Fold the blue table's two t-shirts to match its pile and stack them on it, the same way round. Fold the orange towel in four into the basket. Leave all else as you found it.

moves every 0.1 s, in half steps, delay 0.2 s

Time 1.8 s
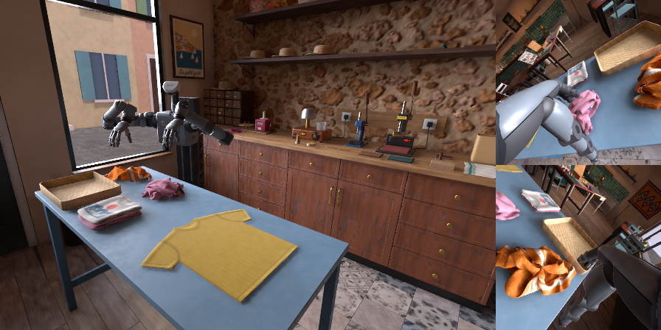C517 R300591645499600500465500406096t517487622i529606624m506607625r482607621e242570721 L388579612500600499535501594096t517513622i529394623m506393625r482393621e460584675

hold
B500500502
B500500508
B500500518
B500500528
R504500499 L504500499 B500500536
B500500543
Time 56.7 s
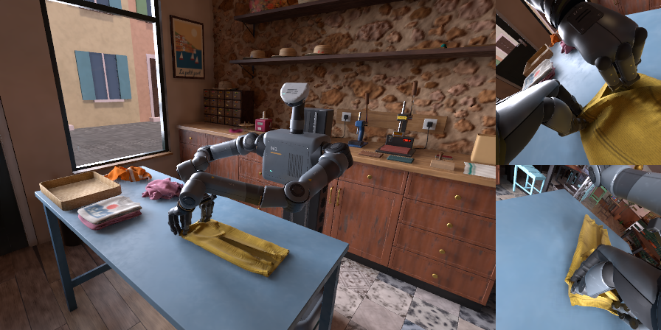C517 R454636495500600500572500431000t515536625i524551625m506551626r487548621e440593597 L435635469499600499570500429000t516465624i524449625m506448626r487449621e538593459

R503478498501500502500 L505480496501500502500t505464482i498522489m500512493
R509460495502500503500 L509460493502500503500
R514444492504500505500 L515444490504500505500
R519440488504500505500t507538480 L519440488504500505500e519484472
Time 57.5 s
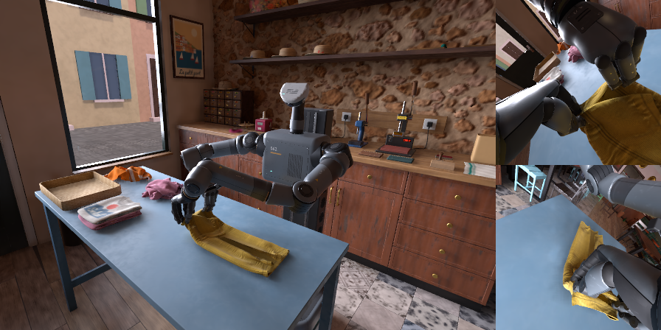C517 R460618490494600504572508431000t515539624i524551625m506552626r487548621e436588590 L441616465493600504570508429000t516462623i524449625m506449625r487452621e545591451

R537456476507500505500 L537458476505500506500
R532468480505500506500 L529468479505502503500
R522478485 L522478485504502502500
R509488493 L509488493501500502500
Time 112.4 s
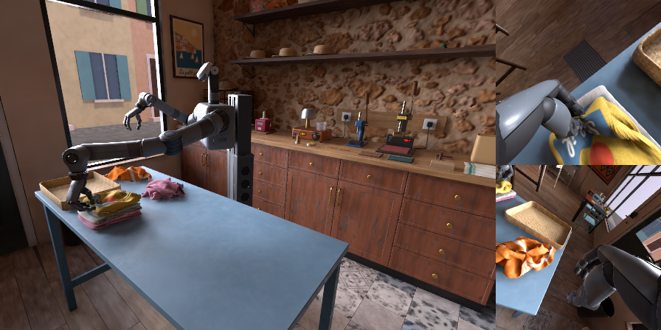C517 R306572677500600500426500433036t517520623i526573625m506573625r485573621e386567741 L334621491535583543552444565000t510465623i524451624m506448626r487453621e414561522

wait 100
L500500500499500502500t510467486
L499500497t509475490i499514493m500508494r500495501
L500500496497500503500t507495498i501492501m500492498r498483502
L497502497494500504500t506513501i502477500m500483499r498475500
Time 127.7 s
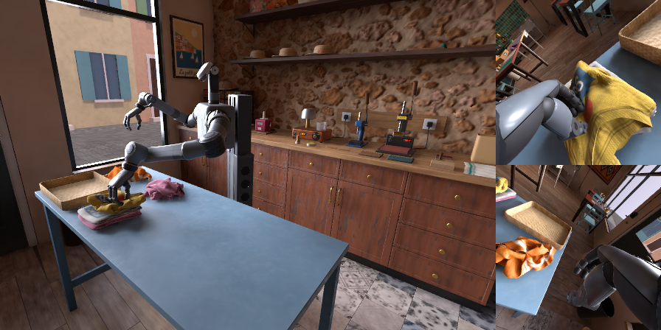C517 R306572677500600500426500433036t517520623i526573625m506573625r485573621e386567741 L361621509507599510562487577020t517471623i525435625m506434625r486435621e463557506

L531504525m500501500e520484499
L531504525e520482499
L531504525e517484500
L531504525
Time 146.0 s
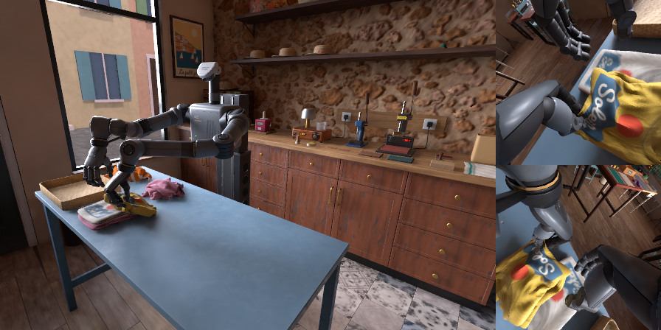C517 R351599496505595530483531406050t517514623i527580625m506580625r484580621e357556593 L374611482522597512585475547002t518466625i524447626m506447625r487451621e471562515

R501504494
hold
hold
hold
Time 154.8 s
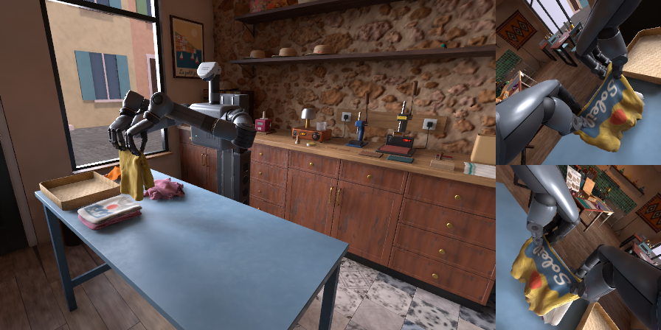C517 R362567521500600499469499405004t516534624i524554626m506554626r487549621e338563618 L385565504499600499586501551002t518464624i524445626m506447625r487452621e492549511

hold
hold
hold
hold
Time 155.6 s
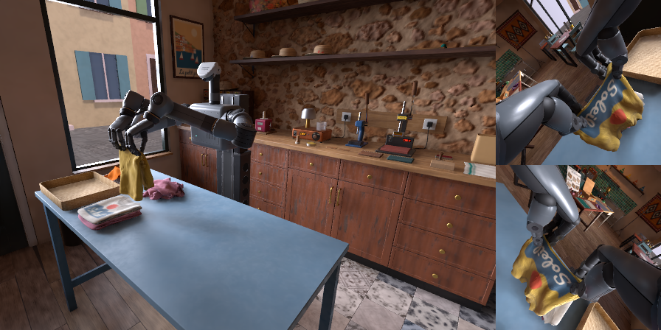C517 R362567521500600499469499405004t516534624i524554626m506554626r487549621e338563618 L385565504499600499586501551002t518464624i524445626m506447625r487452621e492549511

hold
hold
hold
hold
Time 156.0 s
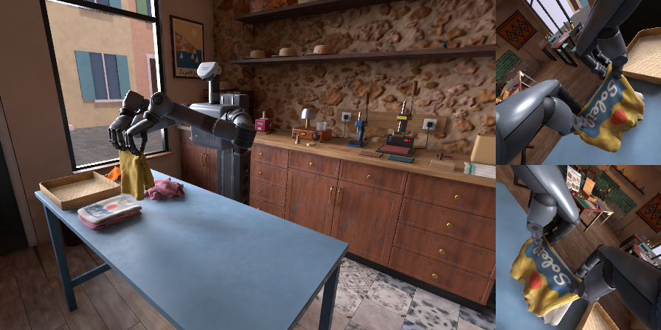C517 R362567521500600499469499405004t516534624i524554626m506554626r487549621e338563618 L385565504499600499586501551002t518464624i524445626m506447625r487452621e492549511

hold
hold
hold
hold
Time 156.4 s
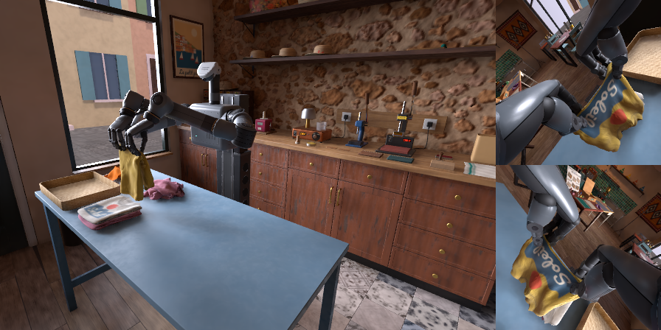C517 R362567521500600499469499405004t516534624i524554626m506554626r487549621e338563618 L385565504499600499586501551002t518464624i524445626m506447625r487452621e492549511

hold
hold
hold
hold
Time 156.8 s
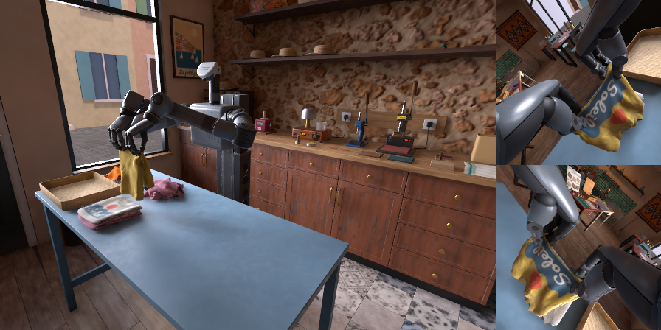C517 R362567521500600499469499405004t516534624i524554626m506554626r487549621e338563618 L385565504499600499586501551002t518464624i524445626m506447625r487452621e492549511

B503500500
B512500500
R492502499 B522500500
L499506488 B524500500
B516500500
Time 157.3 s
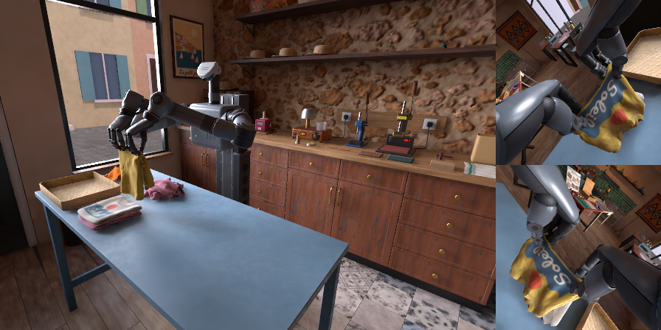C517 R360566518499600499469499405004t516534624i524554626m506554626r487549621e335563614 L382565501498600499586502551002t518464624i524445626m506447625r487452621e489549508

hold
hold
hold
hold
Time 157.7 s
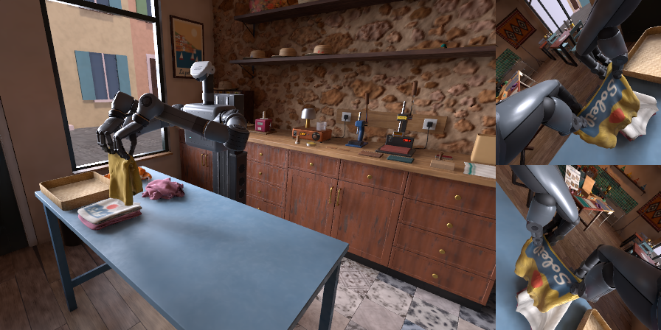C517 R355568513500600500469500405004t516534624i524554626m506554626r487549621e332563611 L378566495499600500586501551002t518464624i524445626m506447625r487452621e487549504

hold
hold
hold
hold
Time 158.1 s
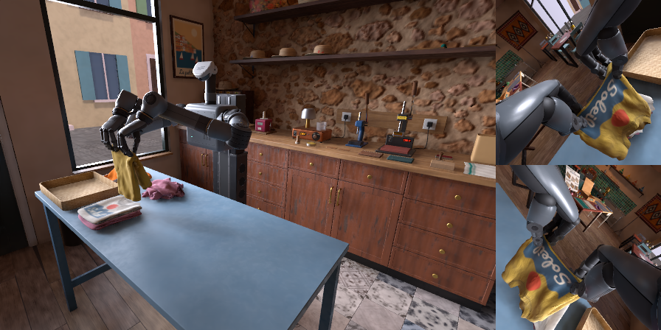C517 R357567514500600499469499405004t516534624i524554626m506554626r487549621e332563611 L379565497499600499586501551002t518464624i524445626m506447625r487452621e487549504

R504496505500500500500 L504496505
L500500500500500500500
hold
L502502496
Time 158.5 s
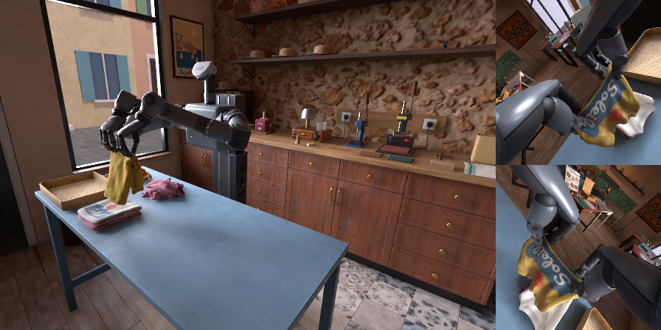C517 R357567515500600499469499405004t516534624i524554626m506554626r487549621e333563611 L379565497499600499586501551002t518464624i524445626m506447625r487452621e486549504

hold
hold
hold
R495506509502500499500 L499504506503500498500
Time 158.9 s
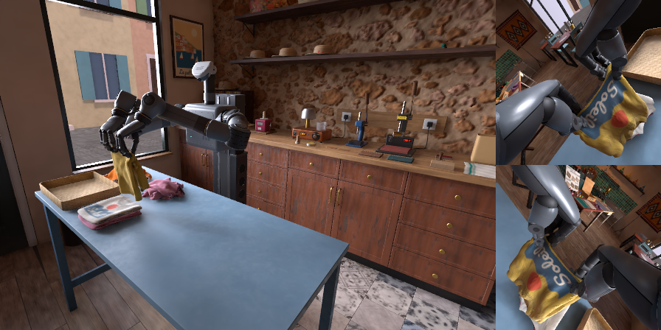C517 R357567514500600499469499405004t516534624i524554626m506554626r487549621e333563611 L379565497499600499586501551002t518464624i524445626m506447625r487452621e487549504

R492510519505500496500 L498510517505500496500
R489514531511500494500 L493514531507500492500
R488518540514500492500 L492518539510500490500
R488522540514500489500 L489520539513500490500
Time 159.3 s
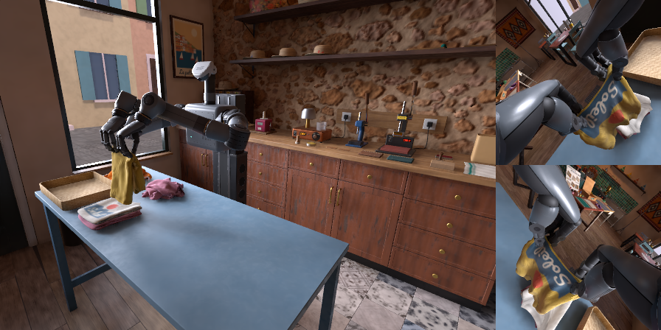C517 R357568517502600502469502405004t516534624i524554626m506554626r487549621e332564613 L378567500501600502586499551002t518465624i524445626m506447625r487452621e484550504

R486524534514500489500 L488522537514500489500
R484522525515500491500 L487522528514500489500
R482522519515500491500m500486493 L484524522513500487500
R480522513514500489500 L484524515513500487500
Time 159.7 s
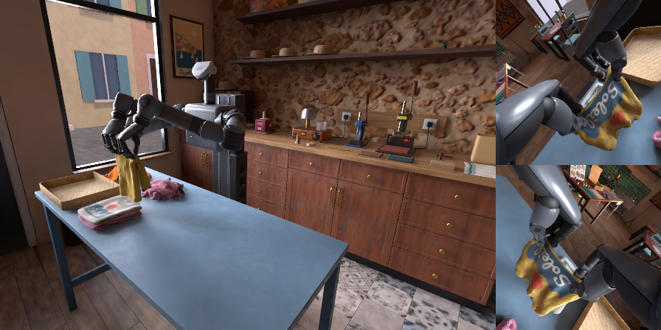C517 R355573526510599513469515406004t516534624i524554626m506554626r487549621e330567618 L375571509509599513585486550002t518465624i524445626m506447625r487452621e478551504

R480522510516500488500 L484522512514500489500
R483522508516500488500t506539481 L485522509514500489500
R485522507514498489500 L488522507514500489500m500512494
R489518506511498491500 L491520505511500491500
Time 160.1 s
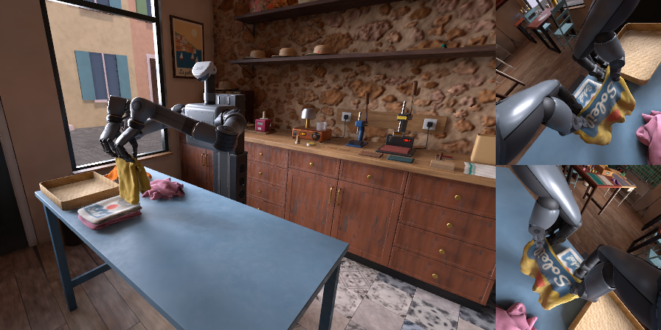C517 R352577529518596522471526408004t516533624i524553626m506553626r487549621e330567618 L372576513517596521584475548002t518465624i524446626m506447625r487452621e471552505

R492512503508500494500 L494514502508500494500
R496506501 L498508501
L501502502
hold
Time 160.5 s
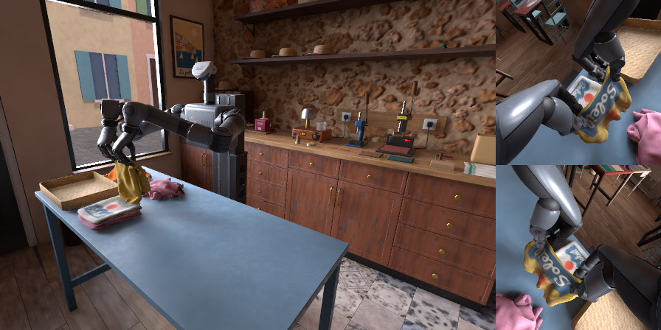C517 R350581530523593528473534410004t516533624i524553626m506553626r487548621e331568618 L371579514522593528582467546002t518465624i524446626m506447625r487452621e468553506

hold
hold
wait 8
R492502493 L495504491502502499500
R486506485502500499500 L488508481
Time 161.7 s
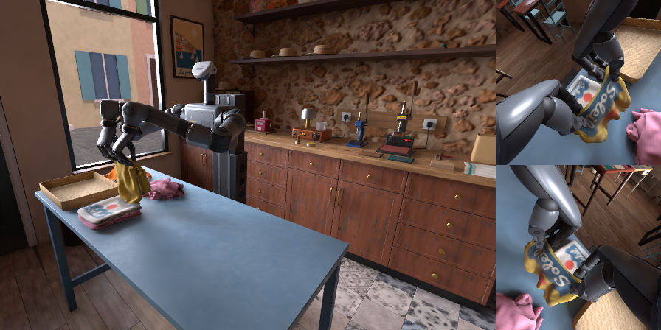C517 R350581530523593528473534410004t516533624i524553626m506553626r487548621e331568618 L371579514522593528582467546002t518465624i524446626m506447625r487452621e468553506

R478512474 L481512472502500499500
R473516468503500498500 L476518466
R471518467 L475520464500500497500
R471520467502500499500 L477522464502500496500
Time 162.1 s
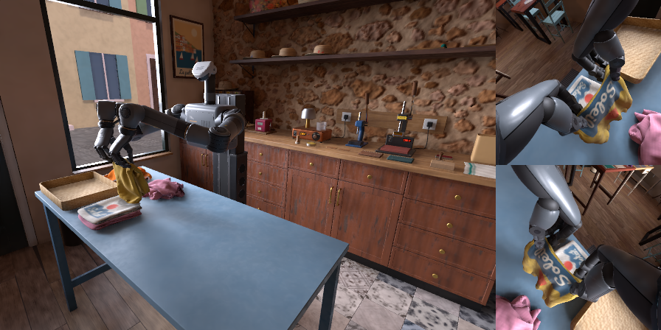C517 R346583526524593529473535410004t516533624i524553626m506553626r487548621e332567615 L368581510523593529582466546002t518465624i524446626m506447625r487452621e465553506

R471522467502500499500 L476522466
R474524467 L476524466502500499500
R475526468502500499500 L477526467
R474526470 L478528469
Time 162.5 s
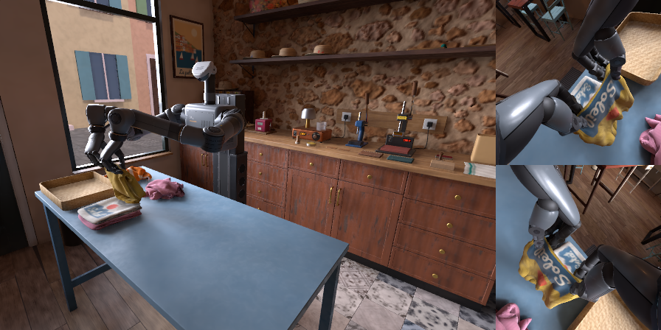C517 R340588518525592531473537411004t516533624i524553626m506553626r487548621e334565610 L361586501525592531581463545002t518465625i524446626m506447625r487452621e458553508

R475528471 L478530469
R476530473 L479532470
R476532473 L479532470
R479534473 L479534470
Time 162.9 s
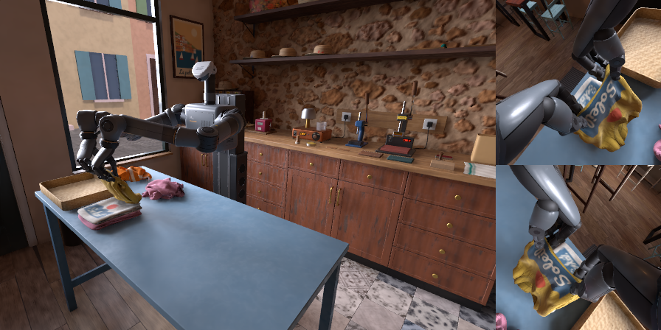C517 R335594511525591532474538411004t516533624i524553626m506553626r487548621e337564605 L356593495525592531581463545002t518465625i524446626m506447625r487452621e452554510

R479534473 L479534473
R480536475 L480536475
R482538476498500501500 L483538475
R483538478 L484538477498500501500
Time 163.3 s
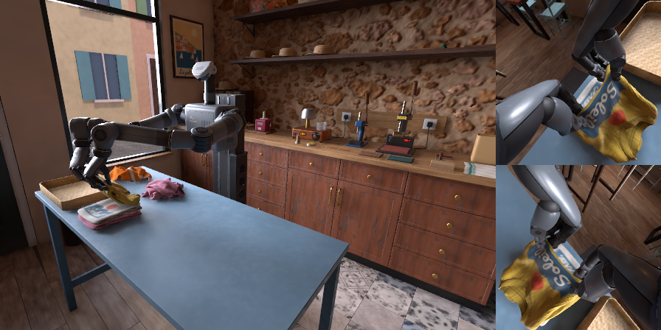C517 R331601506526591532474538411004t516533624i524553626m506553626r487548621e340563599 L352600489525592531581463545002t518465625i524446626m506447625r487452621e445555514

R483538478497500502500 L483538478497500502500
R484538479 L486540478497500502500
R485540481498500504500 L487540480497500502500
R488542484498500504500 L486542483497500502500
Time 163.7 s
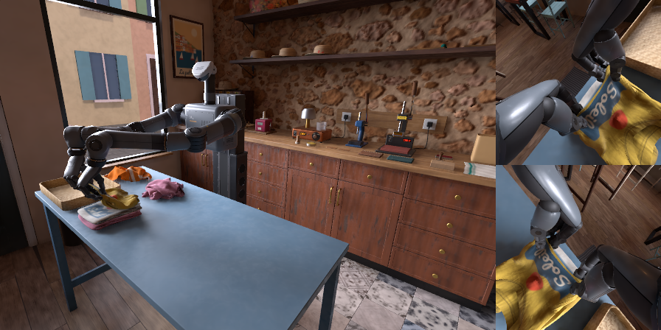C517 R328608501525592530473536411004t516533624i524553626m506553626r487548621e344563595 L348607485524592530582464545002t518465625i524446626m506447625r487452621e439556518

R490544487495500504500 L490544487495500504500
R491544492495500504500 L493544491495500504500
R494538495495500504500 L495538494495500504500
R498526497 L498526497
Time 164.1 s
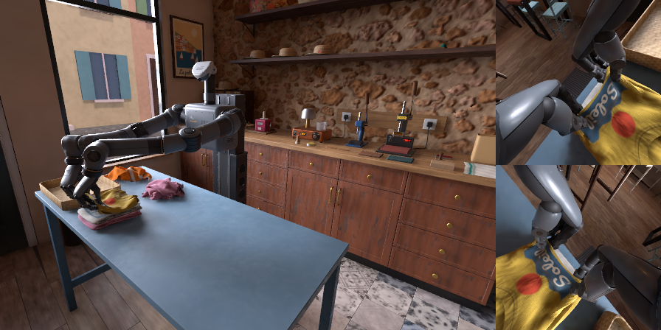C517 R325618498523593528473534410004t516533624i524553626m506553626r487548621e348564592 L346616481522593528582467546002t518465625i524446626m506447625r487452621e433558523

R499512498498500501500 L500514497498500501500
R500504500
hold
L501500502
